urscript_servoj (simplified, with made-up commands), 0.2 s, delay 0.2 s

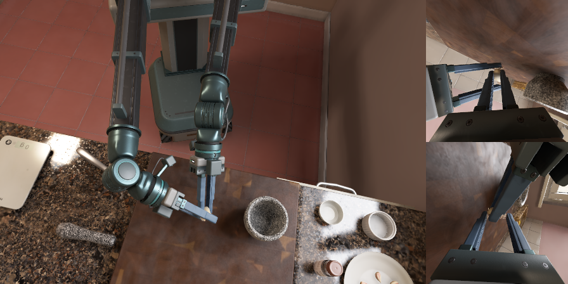R joints 8 185 176 55 -71 17, 909 -107 98, 44 72 -54, 33 42 84, 44. L joints -20 137 144 -10 -33 43, 888 -106 98, 82 -19 -54, -7 90 -44, 13. Torso joints 573. Camera 1011 -156 796, -39 14 -91, 21 98 6
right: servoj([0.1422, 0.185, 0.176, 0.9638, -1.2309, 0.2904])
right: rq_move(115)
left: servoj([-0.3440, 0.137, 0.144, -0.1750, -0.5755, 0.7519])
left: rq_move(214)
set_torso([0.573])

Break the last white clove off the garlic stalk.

right: servoj([0.1465, 0.183, 0.175, 0.9390, -1.2414, 0.2848])
right: rq_move(145)
left: servoj([-0.3334, 0.138, 0.145, -0.2198, -0.5302, 0.7812])
left: rq_move(255)
